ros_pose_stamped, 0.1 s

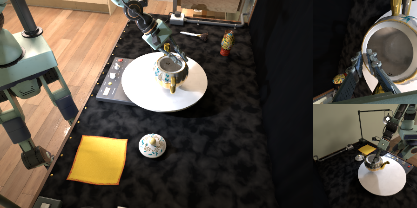R 414 593 195, 45 52 -73, -4 -81 -59, 13. Camera 964 81 782, -53 37 -76, 57 82 1
pose: {position: {x: 0.4136, y: 0.5933, z: 0.1946}, orientation: {x: -0.926, y: 0.089, z: -0.212, w: 0.299}}
gripper: {position: 0.0134}

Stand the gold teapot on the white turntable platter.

pose: {position: {x: 0.3733, y: 0.6053, z: 0.1896}, orientation: {x: -0.929, y: 0.076, z: -0.206, w: 0.298}}
gripper: {position: 0.0003}
